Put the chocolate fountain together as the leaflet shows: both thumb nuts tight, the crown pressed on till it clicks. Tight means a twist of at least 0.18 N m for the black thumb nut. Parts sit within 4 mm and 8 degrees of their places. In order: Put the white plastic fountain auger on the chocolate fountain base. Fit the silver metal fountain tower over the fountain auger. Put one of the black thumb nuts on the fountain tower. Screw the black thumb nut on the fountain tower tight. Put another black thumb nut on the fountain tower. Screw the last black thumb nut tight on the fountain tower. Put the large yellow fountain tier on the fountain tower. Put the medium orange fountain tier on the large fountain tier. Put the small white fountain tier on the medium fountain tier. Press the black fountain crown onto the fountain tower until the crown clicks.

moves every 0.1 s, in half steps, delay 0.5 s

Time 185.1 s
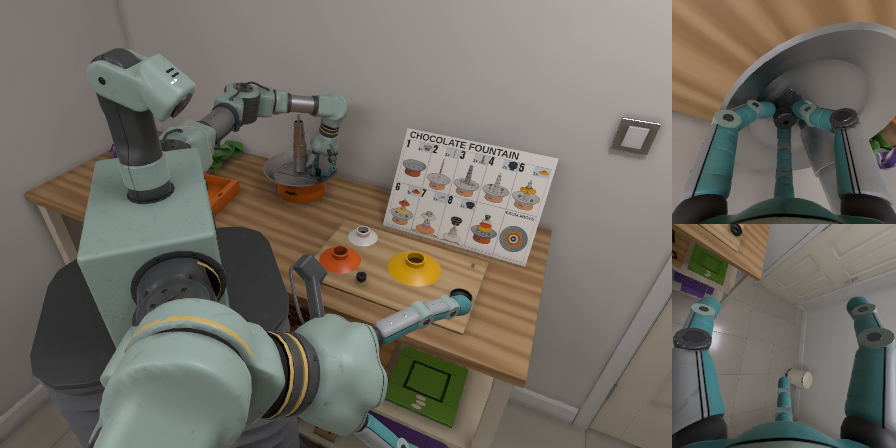C536 R518593319569557544569464438142t500418647i571541647m429541647e444608255 L486681572476597510418486445021t500519646i515490646m485492645e437611538

Lt500484492i483514489m517507491
Lt500482491i481515487m519509490
Lt500487494i485512491m514507493
L496496500503494501500t500495498i495504497m505503498
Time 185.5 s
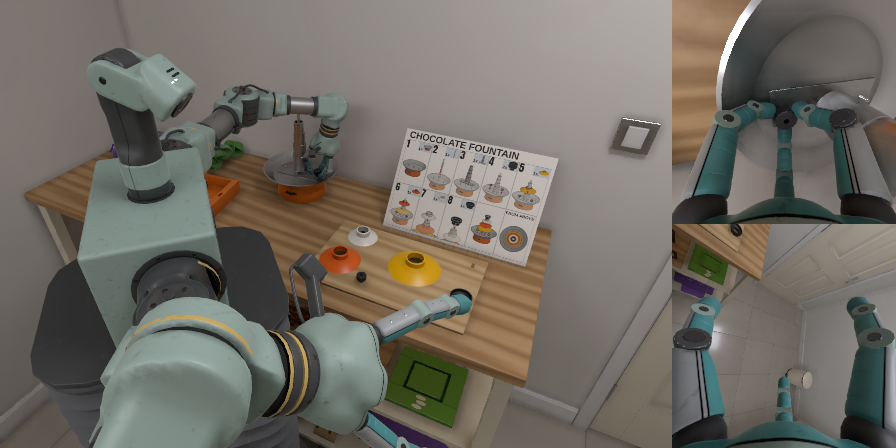C536 R518593319569557544569464438142t500418647i571541647m429541647e444608255 L486681572477597510403477497020t500519646i515490646m485492645e437612538

L496496500506480499500t500501500i500499500m499500500
L496496500513442495500t500502500i501499500m498499500e506490499
L497496499522404490500t500503500i502498500m497499500
L497498499529376486500t500503500m497499500
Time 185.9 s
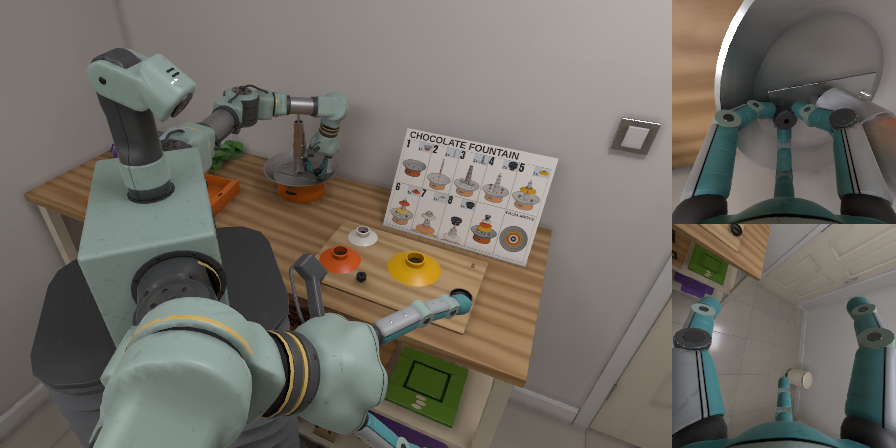C536 R518593319569557544569464438142t500418647i571541647m429541647e444608255 L487681572477597510403477497020t500519646i515490646m485492644e437612538

L499498498533368486500
L499498498532372487500m499500500
L499498498529384486500
L499498498519420489500t500501500i501500500m499499501
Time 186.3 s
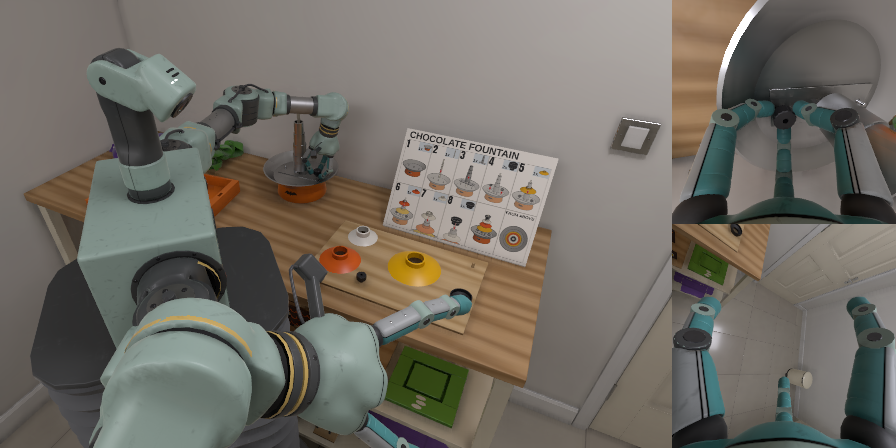C536 R518593319569557544569464438142t500418647i571541647m429541647e444608255 L486681573476597510407480470026t500521646i519489646m483490645e437611538

L497496499511458494500
hold
hold
hold
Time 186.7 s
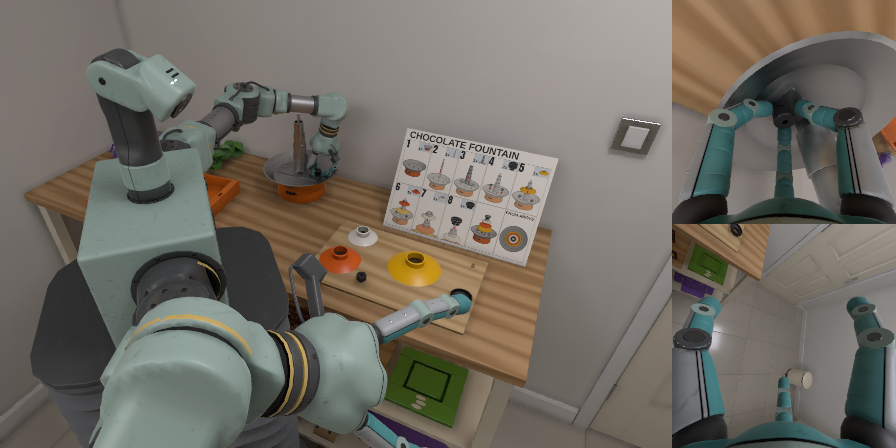C536 R518593319569557544569464438142t500418647i571541647m429541647e444608255 L486681573476597510453498412029t500523647i520487646m481490645e438610538

L497498499498508501500t500496500i499500500m502501501
L497498499495522503500t500495500m503501501
L497498499486558508500t500495500i499500500m504502500e508502498
L497498499476596511500m502501500
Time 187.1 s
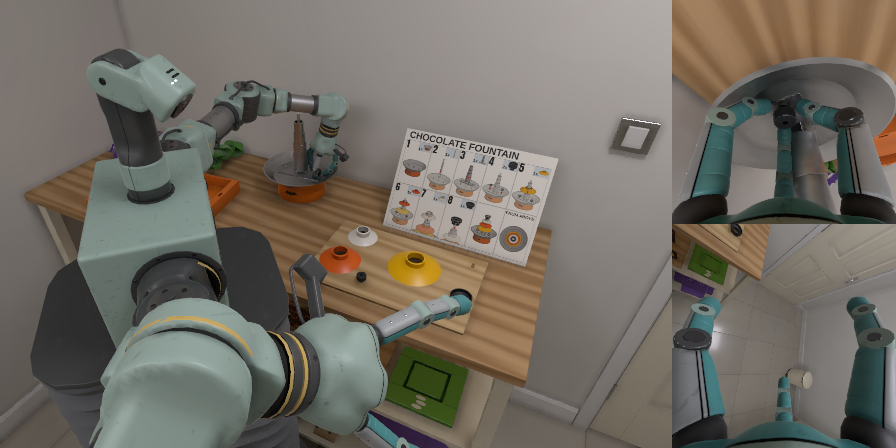C536 R518593319569557544569464438142t500418647i571541647m429541647e444608255 L486681572477597510470503405032t500524647i522488647m481489646e437609538

L499498498470624512500t500495498i492505497m507504497
L500498500467632514500t500488494i483510492m515509491
L500498500468628513500t500481490i476514486m523513485
L500496500473616513500i479513487
L499496498482580508500t500485492i483512490m519508489
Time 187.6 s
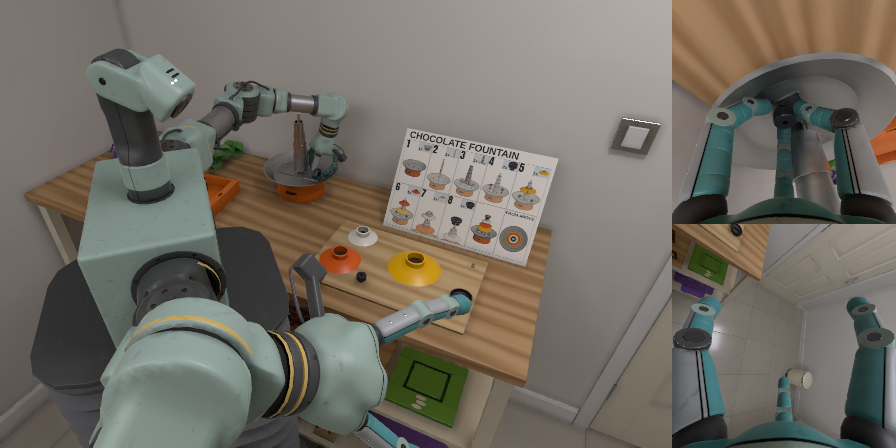C536 R518593319569557544569464438142t500418647i571541647m429541647e444608255 L486681573476597510452497412027t500520647i521488647m483490647e438609538

L497496499491542505500t500487494i488514492m516505492
L496496497t500485492i488518490m518506490
Lt500483491i487519489m519508489
Lt500482490i485519488m520509488
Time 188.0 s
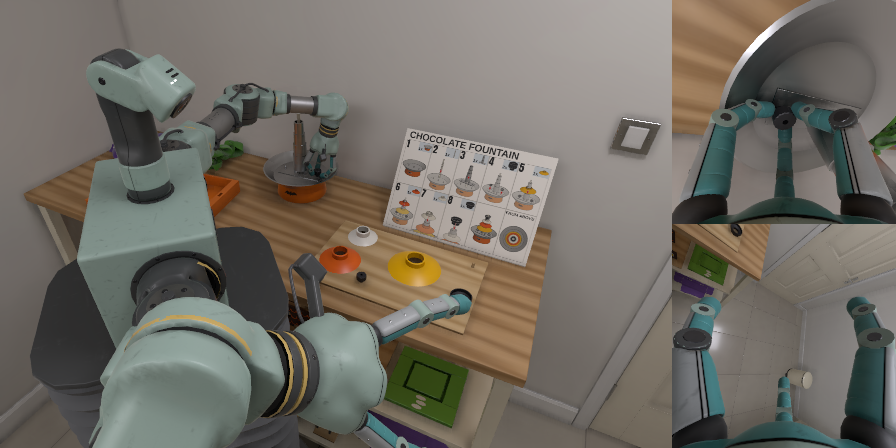C536 R518593319569557544569464438142t500418647i571541647m429541647e444608255 L486682573476597510406480471021t500518646i516488645m485494645e437612538

Lt500486493i488514492m515507492
L495494496502492499500t500495498i496505498m505502498
L495494496504478500500t500501500i500499500m499500500
L496496497513442495500t500502500i502499500m498499500
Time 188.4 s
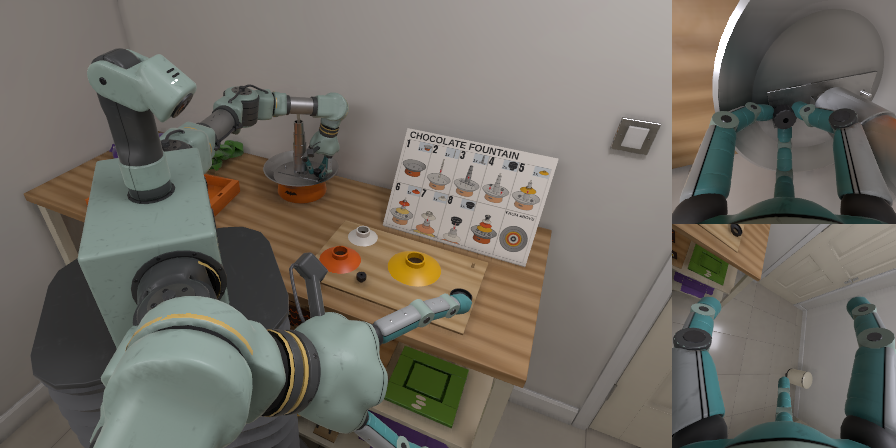C536 R518593319569557544569464438142t500418647i571541647m429541647e444608255 L486682573477597510403477498020t500519646i514487645m487493644e437612538

L498496496522404490500t500503500i503499500m498499500e511486499
L499496498531376485500t500503500m498500500
L499496498533366484500
L499498498532370487500i500500499
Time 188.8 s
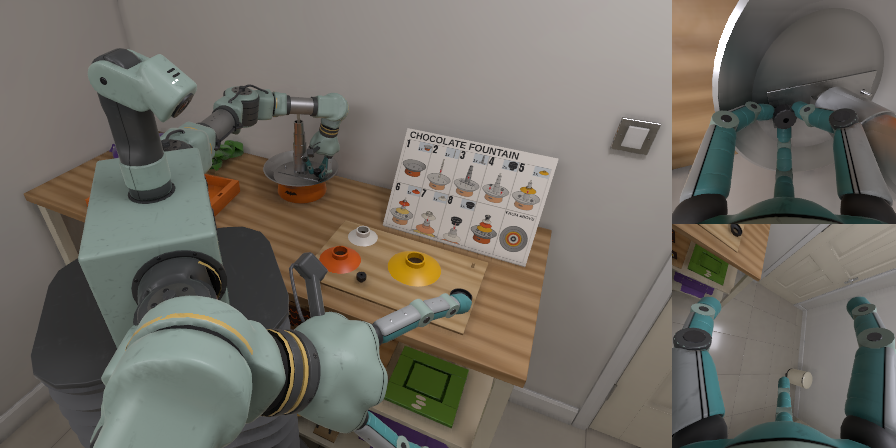C536 R518593319569557544569464438142t500418647i571541647m429541647e444608255 L486681573477597511403477496021t500519646i515487645m486492645e436612538

L499498498527384487500i499500500
L497498499520422491500t500501500i501501501m498498501
L497496499511460494500i501501501m498498500
hold
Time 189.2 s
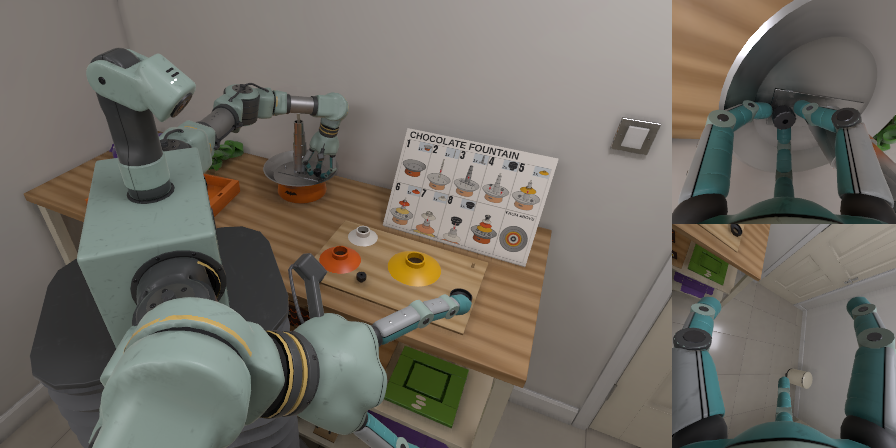C536 R518593319569557544569464438142t500418647i571541647m429541647e444607255 L486681573477597510419486443027t500523646i518485645m483491645e437610538

Lm499499500
Li501501500
Lt500496500i499503501m501500501
L499498498498508501500t500495500i498504501m502501501
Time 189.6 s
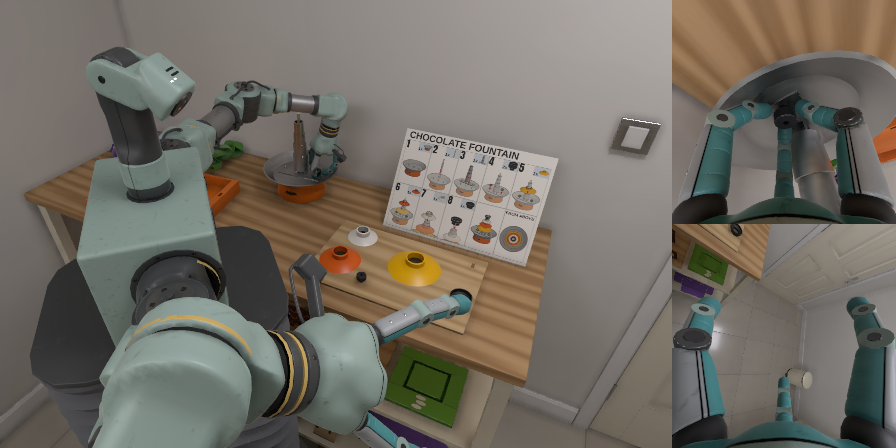C536 R518593319569557544569464438142t500418647i571541647m429541647e444607255 L486681573476597510467502406029t500524646i518486646m482490645e437609538

L499498498495520503500
L497498499486558508500t500501500i496503500m503502501
L497500499476596511500t500499500i499501500m501501500
L496500500471624514500t500491496i491507495m509505495
L496500500467632514500t500483492i482512488m518510489e501506502
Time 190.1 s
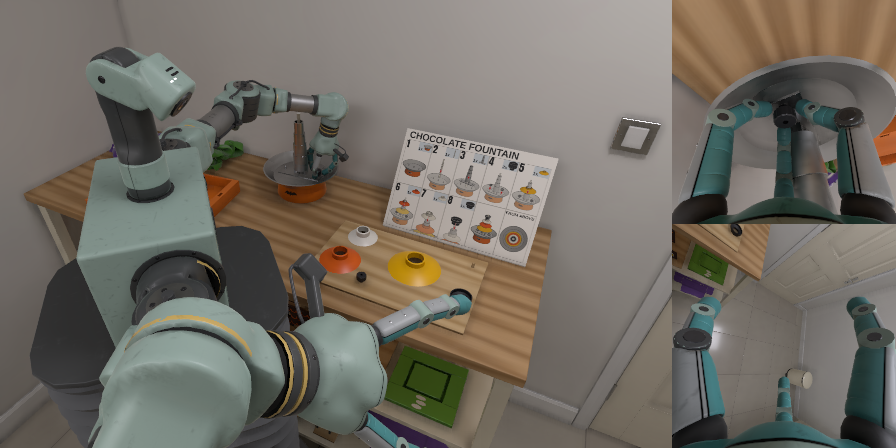C536 R518593319569557544569464438142t500418647i571541647m429541647e444607255 L486681573477597510469503405029t500522647i519488646m481489646e437609538

L496498500469628515500t500480490i478515485m522512486
L497496499471616514500t500482491i479515486m520511488
L497494499482580510500t500481490i479516485
L496496500489542506500i481519485
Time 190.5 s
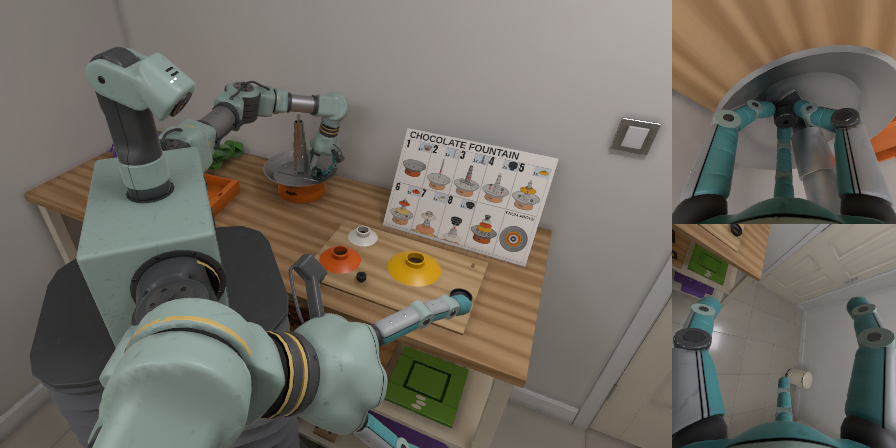C536 R518593319569557544569464438142t500418647i571541647m429541647e444607255 L487681573476597510437493423024t500521647i516489647m483490647e437610538

Li482522485
Li483523486m517510490
hold
L495494498501498502500t500485493i484515489m512507493
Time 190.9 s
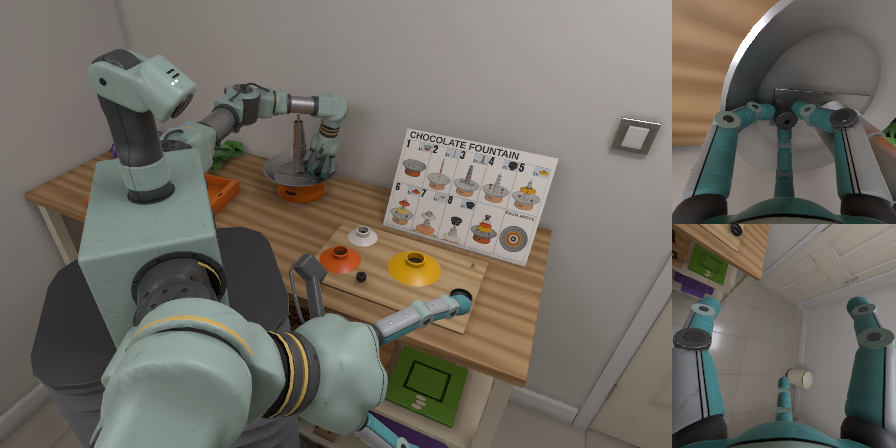C536 R518593319569557544569464438142t500418647i571541647m429541647e444608255 L487682572477597510403478487020t500519646i513486646m485492644e437611538

L495496498503492501500t500495498i496506497m504503498
L495496498506478499500t500501500i501500500m499500500
L495496498515442494500t500502500i502499500m498499500
L496496497525404491500t500504500i503499500m497499500
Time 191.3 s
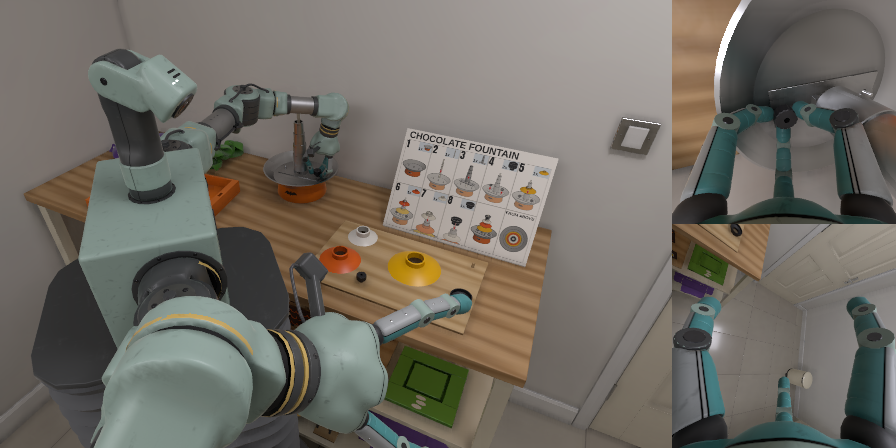C536 R518593319569557544569464438142t500418647i571541647m429541647e444608255 L487682573477597510403477498020t500519646i512485646m487492644e437612538

L496496497530376488500i502499500
L499496498532366487500i502499500
L500496500531370485500
L500498500529384486500
L499498498520420491500
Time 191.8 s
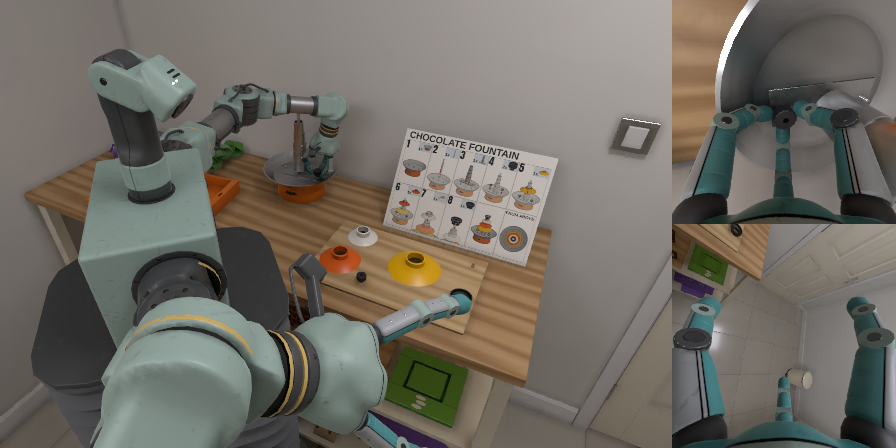C536 R518593319569557544569464438142t500418647i571541647m429541647e444608255 L486681573477597510405479479025t500521646i514484646m485490645e437611538

Li498500499
hold
hold
hold
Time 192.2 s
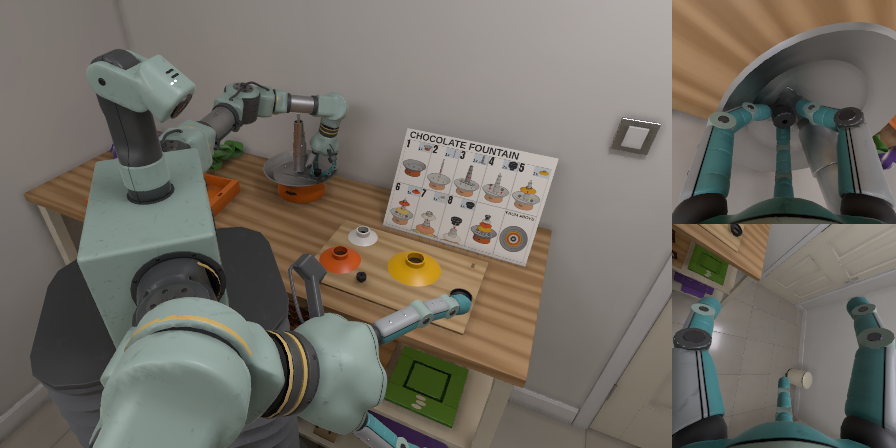C536 R518593319569557544569464438142t500418647i571541647m429541647e445608255 L486681573476597510446495416030t500524647i518483646m484489644e438609538

L497498499498508501500t500496500i502507501m499501502
L497496499496522502500t500495500i501508501m500501502
L497496499487558505500t500495500
L497498499476596511500t500500499i499504501m503502501
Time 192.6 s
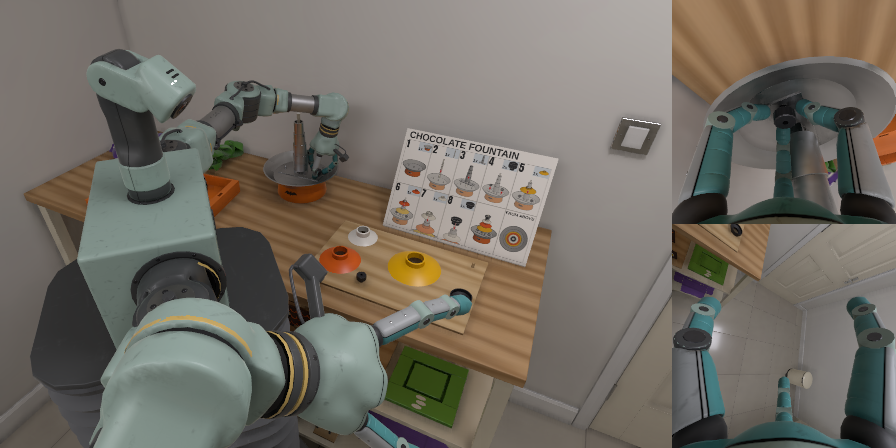C536 R518593319569557544569464438142t500418647i571541647m429541647e445608255 L486681573476597510470503405029t500524647i516483645m483489644e438609538

L497498499469624515500t500496498i496504498m504503498e502508499
L497498499467632516500t500487494i486509492m514508492
L497498499468628513500t500480490i478515485m522512485
L497498499472616511500t500480490i477516484m522511485
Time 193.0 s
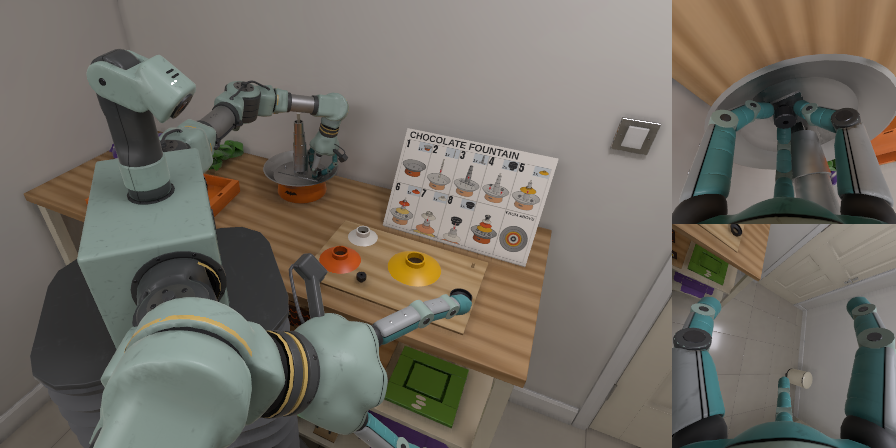C536 R518593319569557544569464438142t500418647i571541647m429541647e445608255 L486681573476597511458500409025t500521647i517489646m483490646e437609538

L497496499480580509500t500483492i482516487m519508489
Lt500486494i486517490m515505493
Lt500484492i485521488m517506491
L496496497t500482490i484522486m520507489
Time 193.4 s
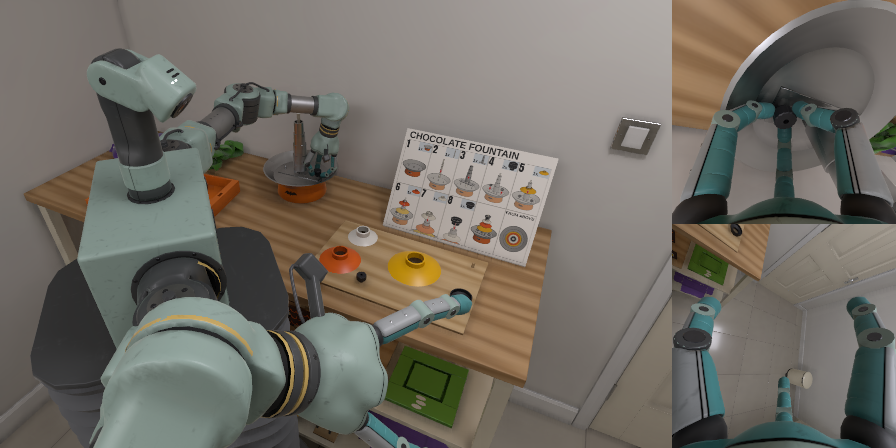C536 R518593319569557544569464438142t500418647i571541647m429541647e444608255 L486681573476597510409482462021t500519646i515487646m485493645e437611538

Lt500481490
Lt500486493i485513490m515506492
L496496497502492499500t500495498i495506497m505502498
L496496497506480499500t500501500i501500500m499500500
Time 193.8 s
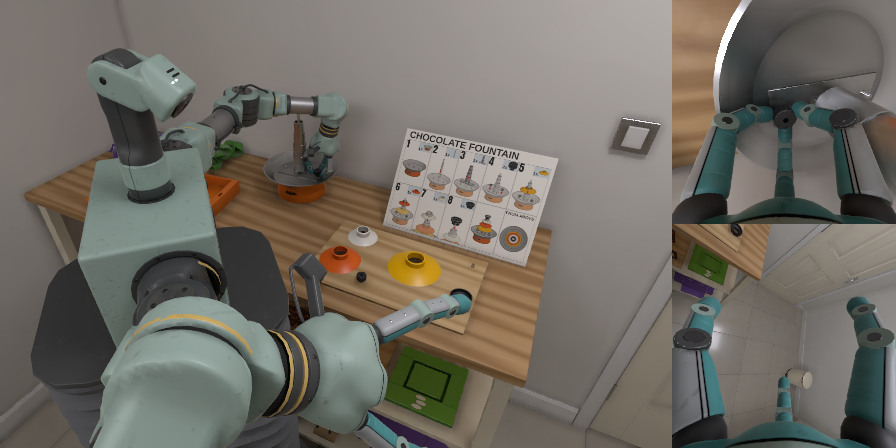C536 R518593319569557544569464438142t500418647i571541647m429541647e444608255 L486681573477597510403477498020t500519646i513486645m486493644e437612538

L496496497515442494500t500502500i502500500m498499500
L496496497524404489500t500503500i503499500m497499500
L497498499531374485500t500503500m498499500
Re505498502 L499498498533366484500e510482497
L499498498531370485500
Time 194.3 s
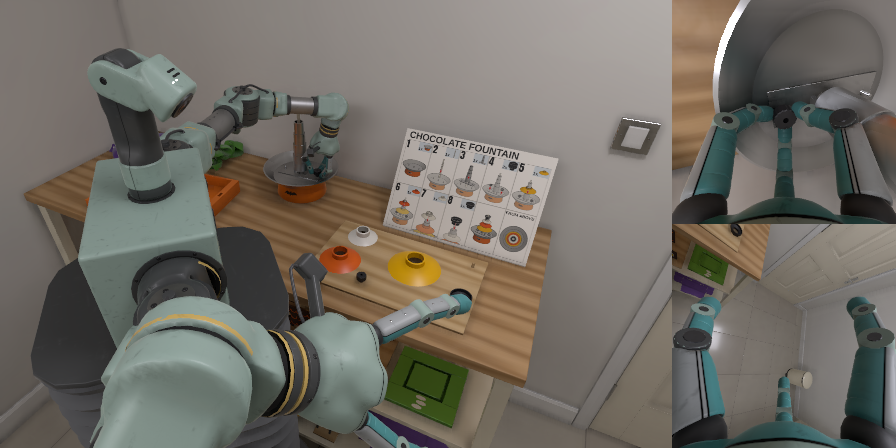C536 R518593319569557544569464438142t500418647i571541647m429541647e444608255 L486681573477597510403477496021t500519646i513485645m485493644e437612538

L499496498527384487500t500501500i503501501m498498501
L497496499518420492500t500501500i503502501
Lt500501500i504502501m498498501
hold
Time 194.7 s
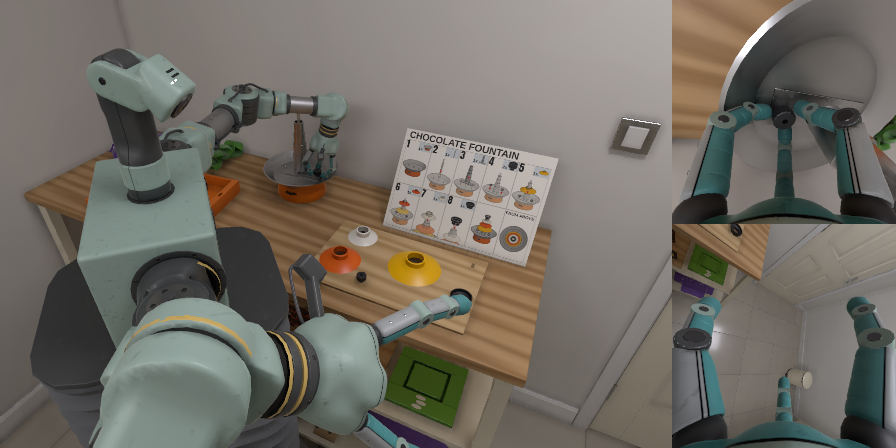C536 R518593319569557544569464438142t500418647i571541647m429541647e444608255 L486681573477597511419487443028t500523646i516484645m482491645e437611538

L497498499502498499500
Li502500500
Lm498500500
Li502500501
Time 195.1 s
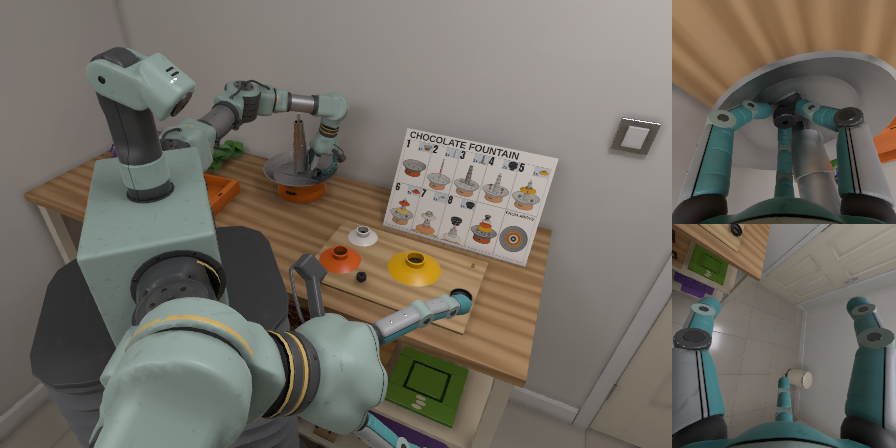C536 R518593319569557544569464438142t500418647i571541647m429541647e445608255 L486681572476597510467502405030t500524646i518486646m481490646e438608538

L497498499500502500500t500496500i499503501m501501501
L497498499498508501500t500495500i498503501m502501501
L497498499495520503500i497503500
L497500499485558506500t500495500i496503500m504502500
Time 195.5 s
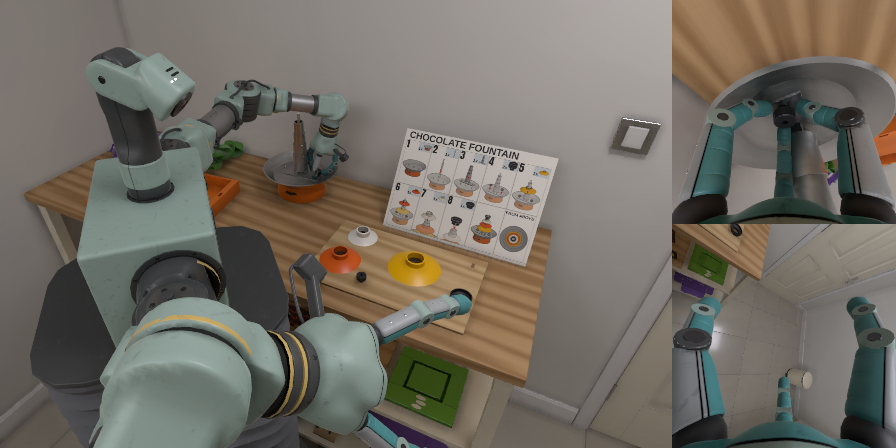C536 R518593319569557544569464438142t500418647i571541647m429541647e445608255 L486681572476597510470503405031t500524646i520487646m481489646e437608538

L498500501476596511500t500501500i496503500m504502500
L498500501469624515500t500492496i491506495m509505495
L497500499467632516500t500484492i483512489m518510489
L497498499469628515500t500481490i480515486m520511487
